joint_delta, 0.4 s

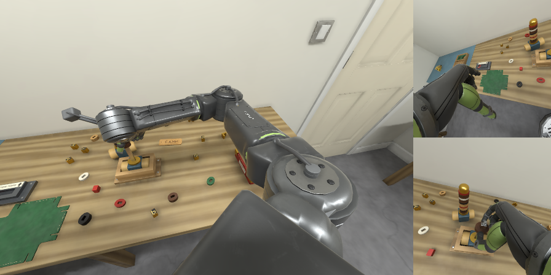R joints 79 37 -78 115 41 -101 125, 527 -134 162, 28 26 -92, 67 -75 0, 15, tips 17 24 107, 19 62 108, 6 45 63, -10 42 56, -22 42 51. L joints 107 51 -73 122 80 -98 69, 427 176 321, 0 0 -100, -100 0 0, 72, tips 15 12 123, 15 -106 124, 6 -44 74, -10 -40 66, -21 -39 59. Torso joints 385. Base. Head -48 45. Camera 78 -59 556, 47 -52 -71, -74 -68 0

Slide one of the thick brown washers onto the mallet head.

R449502453489437549531485t499503498i501490495m500500500r500499501l500500500 L501499501498501499499499t500500500i500500500m500500500r500500500l500500500 T499 B500500500
